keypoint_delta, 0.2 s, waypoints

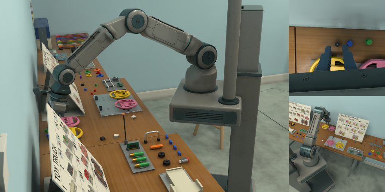R -386 625 1258, -30 94 -15, -40 1 92, 22. Base. Camera 674, -1 37 93, 100 3 0

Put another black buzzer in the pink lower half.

R500501500500499500500499500 B500500500
